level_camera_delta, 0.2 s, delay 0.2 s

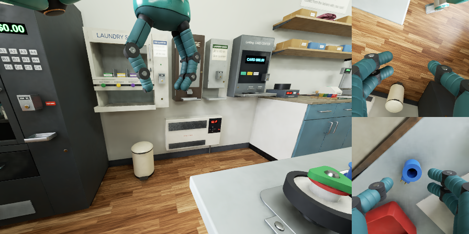R 605 113 -197, 1 100 0, -92 1 38, 49, tips 0 -34 146, 12 33 147, -12 33 147. L -18 -1 221, 1 100 -1, -87 0 -50, 50, tips 0 34 146, 12 -33 147, -12 -32 146. Base. Camera 185, 0 28 96, 100 0 0

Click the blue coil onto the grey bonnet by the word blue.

R499536500500500500490t500507499i500494499m500494499 L500500500500500500501t500500500i500500500m500500500 B500500500
